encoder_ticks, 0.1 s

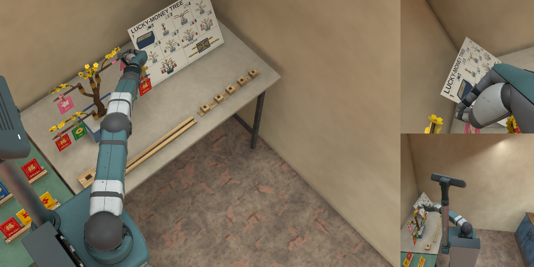R joints -50 85 42 -10 85, 583 680 326, -2 91 -42, 97 -8 -22, 0, tips 15 37 124, 17 50 125, 7 45 63. Torso joints 880. Base. Camera -56 -591 2172, 30 38 -88, 78 -63 -1
1479,3019,2529,1937,3011,0,15,37,124,17,50,125,7,45,63,880,0,0,2048

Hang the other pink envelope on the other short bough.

1474,3015,2535,1943,3015,0,18,49,120,17,45,122,7,45,62,880,0,0,2048
